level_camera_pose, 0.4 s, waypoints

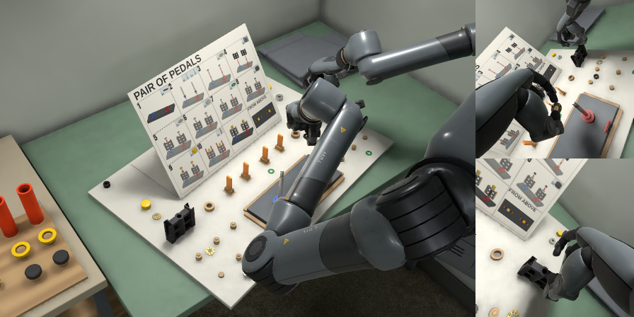R 237 940 1208, 0 100 0, -75 0 66, 20, tips 18 21 107, 26 71 109, 6 44 75, -13 40 67. L 169 868 947, 5 100 -1, 29 -3 -96, 6, tips 17 -29 108, 25 -60 109, 6 -44 66, -13 -42 58. Base. Camera 1045, 0 71 71, 100 0 0
R559735552500600500425500566020t500500500i500500500m500500500r500500500 L542717487505600499529497404006t500500500i500500500m500500500r500500500 B500500500

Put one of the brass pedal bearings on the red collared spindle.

Ri500499500r500500499 L549720490506600498525497403000t501497499i500504498
